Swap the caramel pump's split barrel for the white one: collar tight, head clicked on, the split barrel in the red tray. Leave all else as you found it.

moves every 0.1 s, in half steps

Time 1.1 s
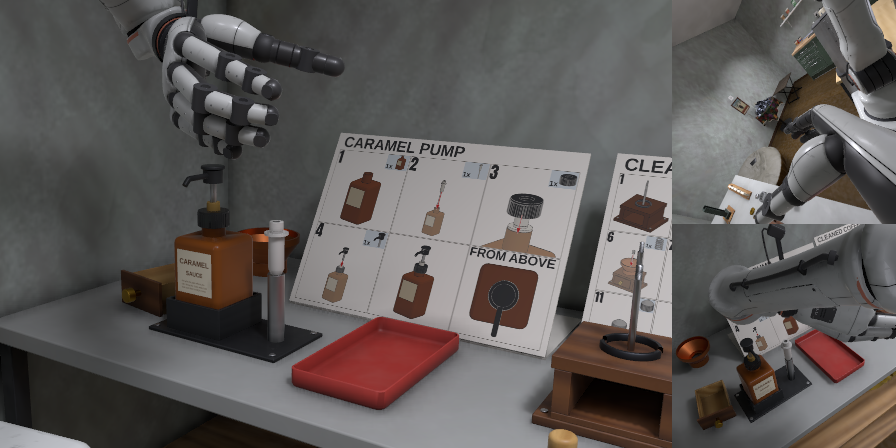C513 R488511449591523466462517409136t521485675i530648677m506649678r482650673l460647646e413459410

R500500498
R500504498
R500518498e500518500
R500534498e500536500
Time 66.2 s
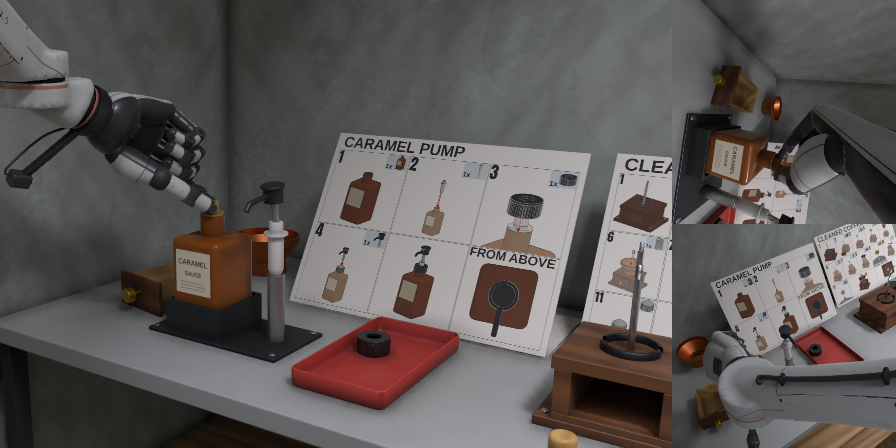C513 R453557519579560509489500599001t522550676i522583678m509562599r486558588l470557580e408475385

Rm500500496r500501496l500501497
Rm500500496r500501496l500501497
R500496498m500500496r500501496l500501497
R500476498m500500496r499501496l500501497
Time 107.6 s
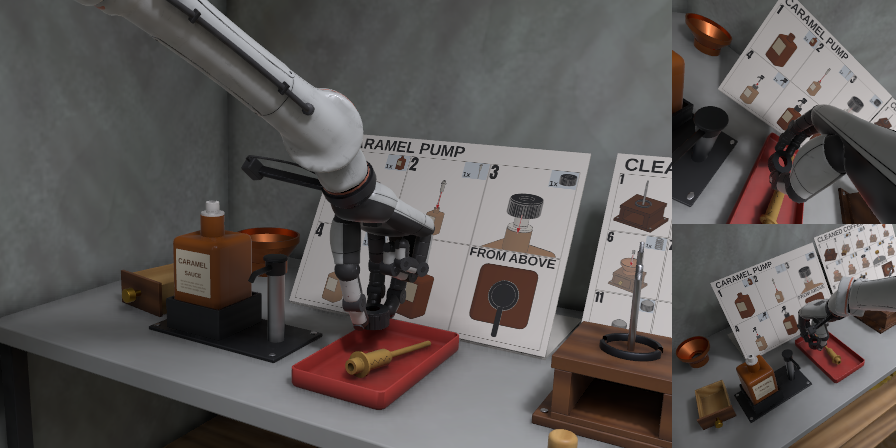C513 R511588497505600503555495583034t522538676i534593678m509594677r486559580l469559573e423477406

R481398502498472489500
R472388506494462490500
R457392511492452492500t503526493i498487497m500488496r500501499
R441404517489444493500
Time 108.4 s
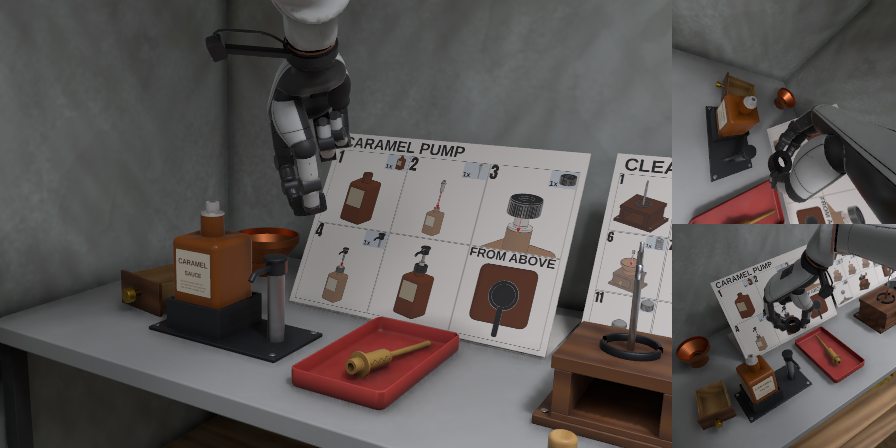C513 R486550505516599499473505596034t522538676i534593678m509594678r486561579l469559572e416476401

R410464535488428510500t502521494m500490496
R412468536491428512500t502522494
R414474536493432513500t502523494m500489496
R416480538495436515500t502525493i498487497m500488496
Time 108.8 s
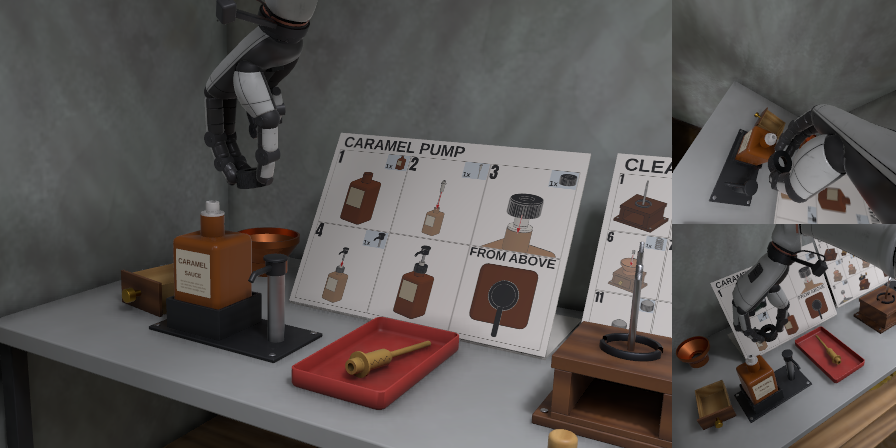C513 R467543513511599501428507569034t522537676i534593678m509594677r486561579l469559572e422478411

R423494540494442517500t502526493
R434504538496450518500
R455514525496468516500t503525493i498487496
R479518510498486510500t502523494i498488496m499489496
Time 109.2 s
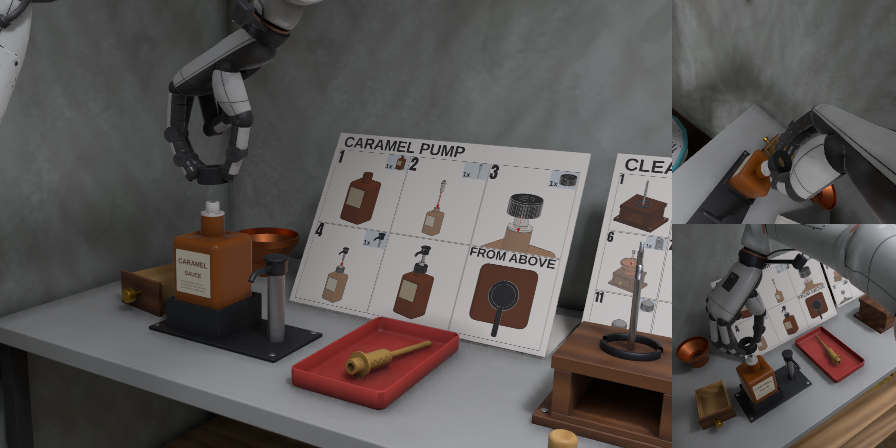C513 R454544519502600501410501544034t522538676i534593678m509594678r486561579l469559572e428483423

R493514503t502522494
Ri498489497
R498500500500500502500i498488497
Rt503524494
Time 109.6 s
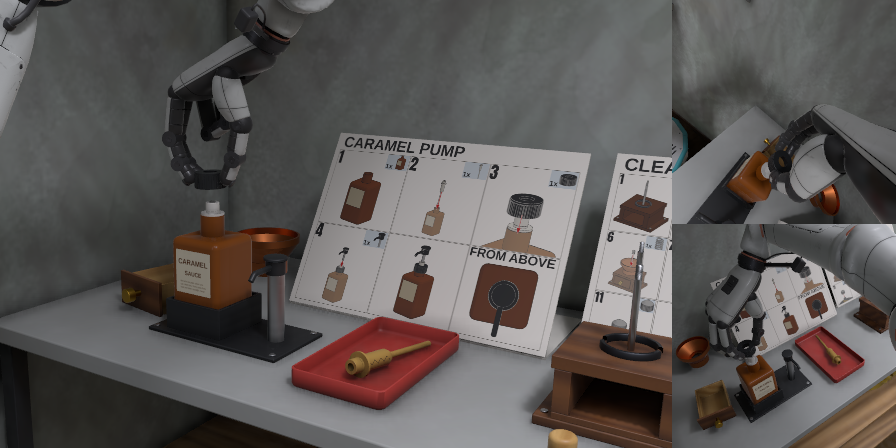C513 R454546520500600500410500543034t522538676i534593678m509594678r486561579l469559572e429483425

hold
hold
R503512495501500504500t502522494
R506526493502500509500
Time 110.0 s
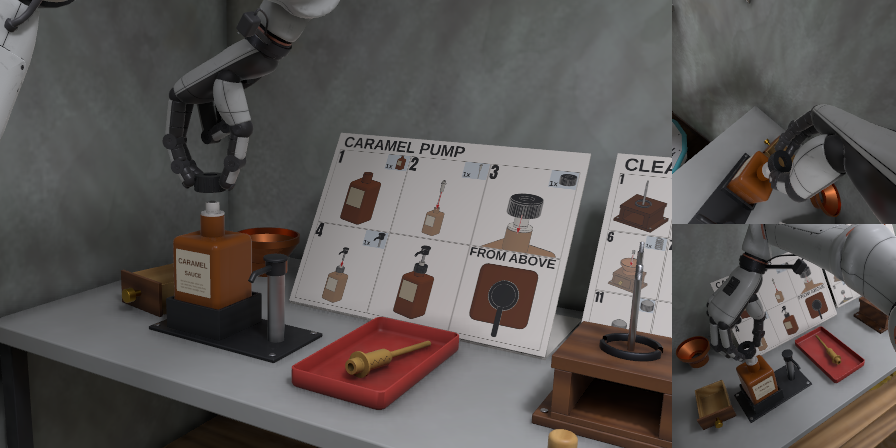C513 R454548520498600501410498543034t522538676i534593678m509594678r486561579l469559572e429483425

R505534495
R503532497
R498526498
R498518498
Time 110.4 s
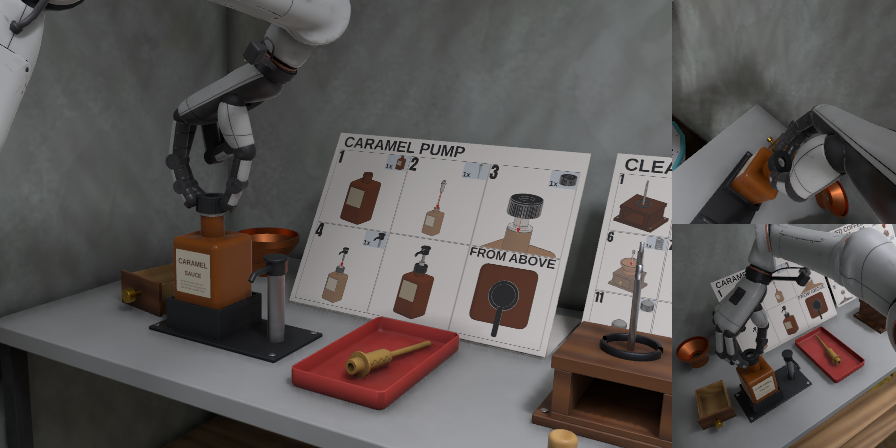C513 R454554520496600501410496543034t522538676i534593678m509594678r486561579l469559572e430484425

R498512498
R501514496
R500514498
Rt502524493i498486496m500488496
Rt503526492i498485495m500487495
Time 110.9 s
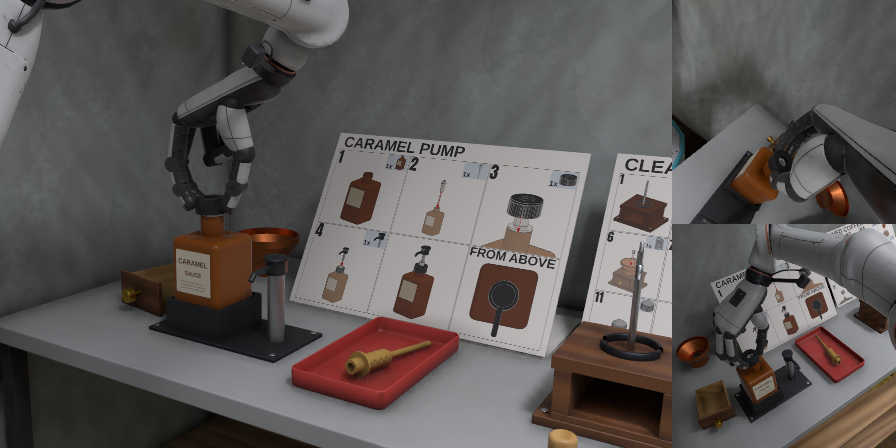C513 R454555519496600501410496543034t522538676i534593678m509594678r486561579l469559572e430484425

Rt503527492m500486495
Rt503528492i497484495
Rt503530491i497483495m499485494
Rt503531490m499484494
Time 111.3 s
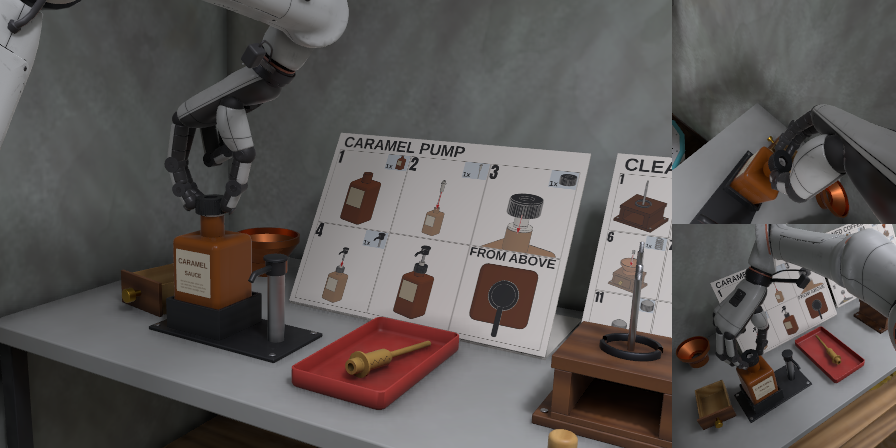C513 R454555520497600501410496543034t522538675i534593678m509594677r486561579l469559572e430484425

hold
hold
hold
R500494498
R500474498t503529491m500485494
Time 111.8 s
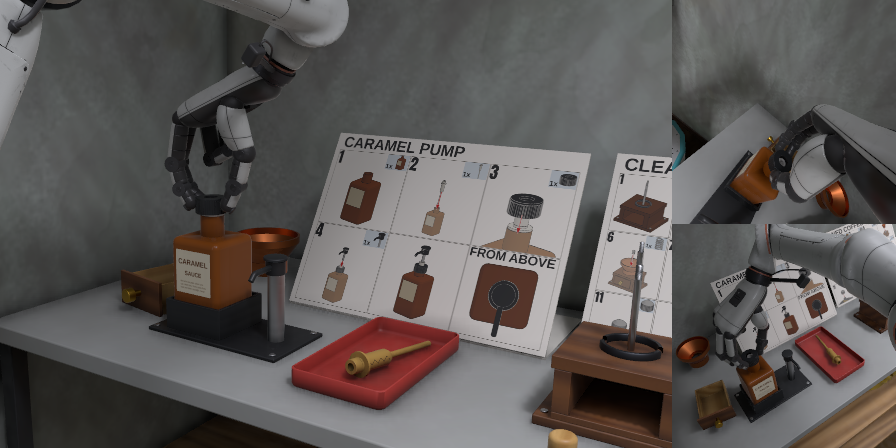C513 R454555519497600501410496543034t522538675i534593678m508594677r486561579l469559572e430484425

R500458498
R501452496t503527492i497485496m500486495
R501470496
R498488498t502525493i498486496m500488496
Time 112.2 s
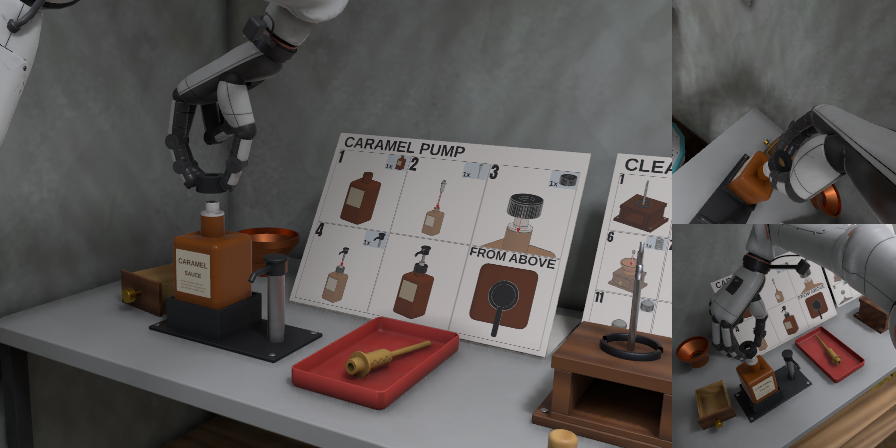C513 R454547519496600502410496543034t522538676i533593678m508594677r486561579l469559572e430484425

hold
Rt502524494
R500498498t502523494
Ri498487496m500489496
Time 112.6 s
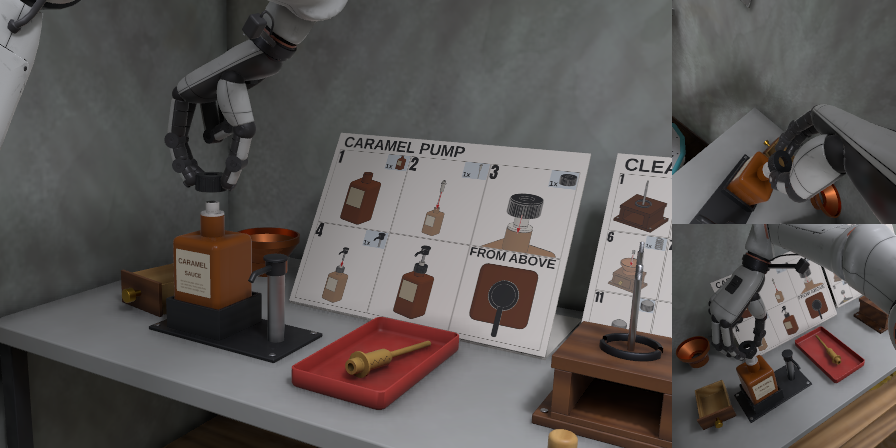C513 R454546519496600501410496543034t522538676i534593678m509594678r486561579l469559572e430484425

hold
Rt502523494
R498500498
R500512498
R500524498
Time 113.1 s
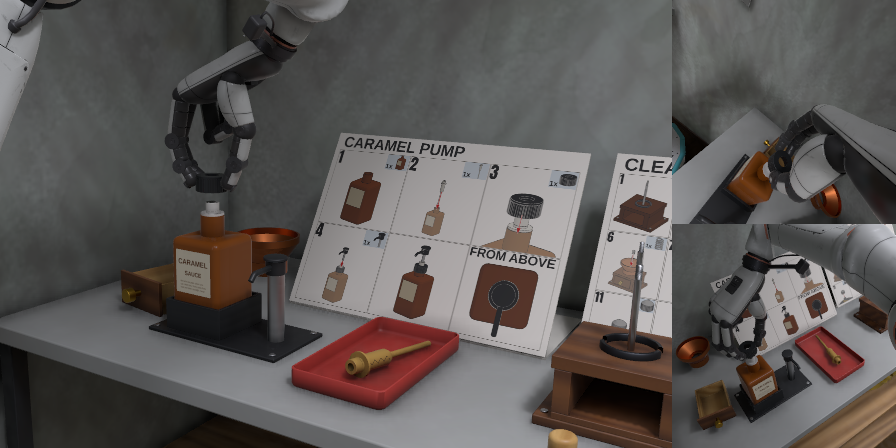C513 R454547519496600501410496543034t522537676i534593678m509594677r486561579l469559572e430484425

R501528496
R501526496
R500522498
R498518498
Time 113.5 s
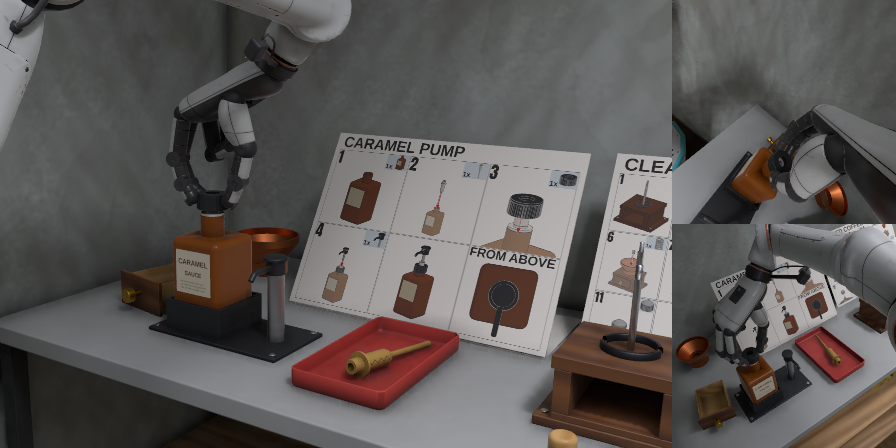C513 R455554519496600501410496543034t522537676i534593678m509594677r486561579l469559572e430484425

R498514498
R498512498
hold
hold
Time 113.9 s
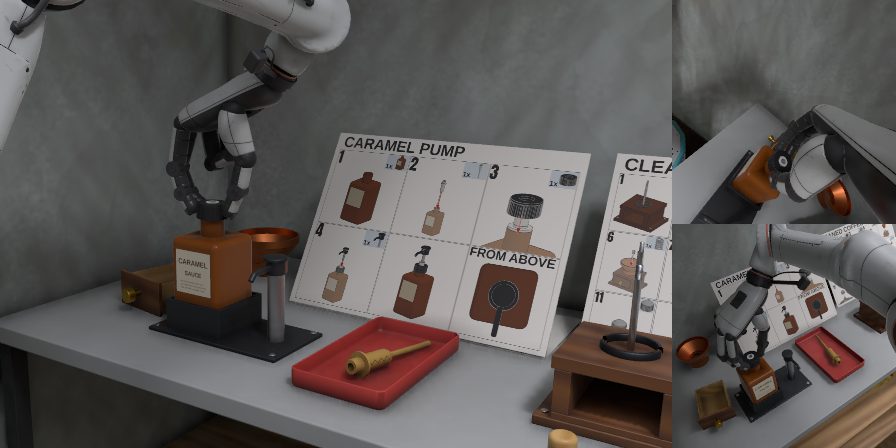C513 R454556519496600501410496543034t522537676i534593678m509594677r486561579l469559572e430484425

hold
R500504498
R500508498500502500500
R498506498500518502500
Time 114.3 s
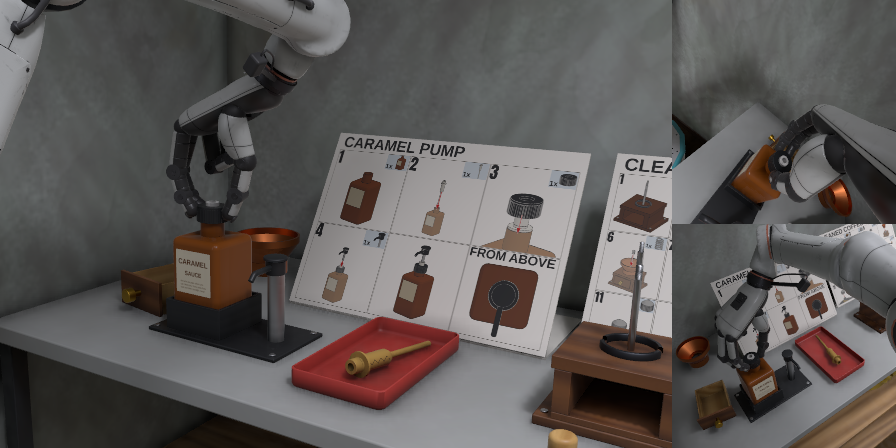C513 R454558520496600501411496545034t522537676i534593678m509594677r486561579l469559572e430484425

R499500496502540500500
R499498496502566498500t502524493
R497498495502582498500
R497498495502582500500
